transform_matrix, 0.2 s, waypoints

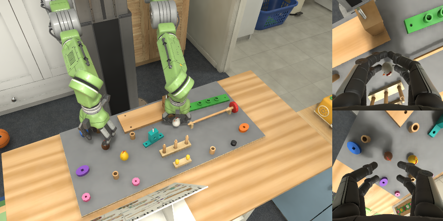R 542 -217 109, -1 -2 -100, 73 68 -2, 44, tips 18 -30 146, 18 30 146, -18 29 147, -18 -29 147. L 545 91 65, -24 13 -96, 44 90 1, 0, tips 18 6 146, 18 -7 146, -18 -21 146, -18 22 147. Base. Camera 1131 -249 869, -59 30 -75, 43 90 2
right matrix: -0.682 0.731 -0.012 0.542 0.731 0.682 -0.022 -0.217 -0.008 -0.024 -1.000 0.109; gripper: 0.044; thumb: 0.018 -0.030 0.146; index: 0.018 0.030 0.146; middle: -0.018 0.029 0.147; ring: -0.018 -0.029 0.147
left matrix: -0.864 0.442 -0.240 0.545 0.424 0.897 0.128 0.091 0.272 0.009 -0.962 0.065; gripper: 0.000; thumb: 0.018 0.006 0.146; index: 0.018 -0.007 0.146; middle: -0.018 -0.021 0.146; ring: -0.018 0.022 0.147
base: 0.000 0.000 0.000

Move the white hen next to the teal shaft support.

right matrix: -0.682 0.731 -0.013 0.542 0.731 0.682 -0.022 -0.217 -0.007 -0.025 -1.000 0.109; gripper: 0.043; middle: -0.018 0.030 0.147; ring: -0.018 -0.030 0.147
left matrix: -0.867 0.442 -0.228 0.553 0.425 0.897 0.122 0.083 0.258 0.008 -0.966 0.046; thumb: 0.018 0.004 0.144; index: 0.018 -0.004 0.144; middle: -0.018 -0.016 0.145; ring: -0.018 0.017 0.145
